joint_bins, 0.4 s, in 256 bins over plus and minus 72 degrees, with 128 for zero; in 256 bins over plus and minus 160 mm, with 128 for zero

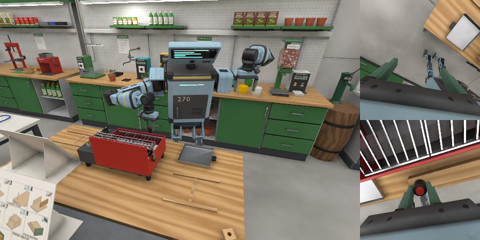R joints 78 68 -62 135 -95 99 -93, 328 -291 1010, 1 0 -100, -39 -92 0, 32. L joints 9 122 39 122 -47 95 -133, 298 314 1258, 0 0 -100, 0 -100 0, 110. Torso joints 486. Base. Camera 1380 -165 1615, -89 6 -46, 6 100 0

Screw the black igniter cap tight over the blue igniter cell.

130 153 138 115 141 127 97 60 128 128 128 128 128 128 128 255 128 128 128 128
